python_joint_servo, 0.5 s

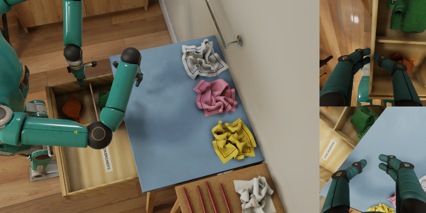R joints 98 44 -56 85 80 -100 15, 559 -93 854, 0 1 -100, 70 72 0, 27, tips 0 -23 146, 12 22 147, -12 22 147. L joints 128 39 -121 122 -99 47 19, 356 58 724, 0 -1 -100, 0 -100 1, 2, tips 0 8 144, 12 -10 146, -12 -11 146. Torso joints 390. Base. Camera 426 -760 2180, 15 38 -91, 96 -27 5
right.servo_j([1.707, 0.763, -0.986, 1.492, 1.398, -1.740, 0.256])
right.gripper.move(0.027)
right.move_thumb(0.000, -0.023, 0.146)
right.move_index(0.012, 0.022, 0.147)
right.move_middle(-0.012, 0.022, 0.147)
left.servo_j([2.226, 0.677, -2.105, 2.131, -1.726, 0.813, 0.326])
left.gripper.move(0.002)
left.move_thumb(0.000, 0.008, 0.144)
left.move_index(0.012, -0.010, 0.146)
left.move_middle(-0.012, -0.011, 0.146)
torso.move(0.390)
base.move(0.000, 0.000, 0.000)

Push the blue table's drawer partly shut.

right.servo_j([1.708, 0.761, -0.987, 1.486, 1.398, -1.740, 0.253])
right.gripper.move(0.028)
left.servo_j([2.211, 0.698, -2.093, 2.016, -1.630, 0.816, 0.158])
left.gripper.move(0.000)
left.move_thumb(0.000, -0.017, 0.129)
left.move_index(0.012, 0.011, 0.136)
left.move_middle(-0.012, 0.010, 0.136)
